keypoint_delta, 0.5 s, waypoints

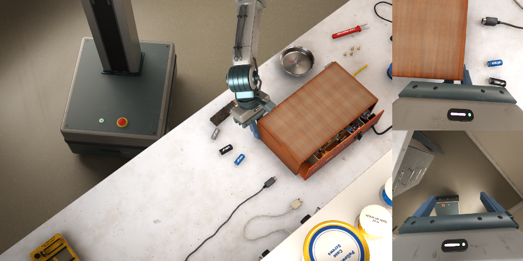R -714 1300 574, 0 100 0, -99 0 10, 110. L 149 1448 717, 28 89 -35, -78 0 -63, 13. Camera 1474, -2 89 45, 100 3 0

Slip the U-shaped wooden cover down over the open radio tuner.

R500500500 L481460522469499474531499525
